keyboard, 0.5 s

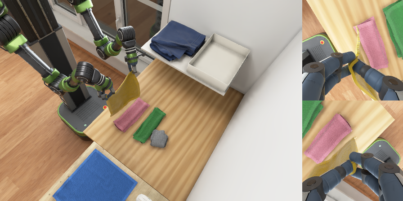R -200 918 574, 0 100 -1, -98 0 -19, 0, tips 0 -4 144, 12 4 147, -12 1 145. L -64 919 764, 2 100 -2, 38 -3 -92, 0, tips 0 6 146, 12 -5 146, -12 -6 147. Base. Camera 1241, 4 85 52, 100 -5 0

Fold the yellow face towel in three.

-
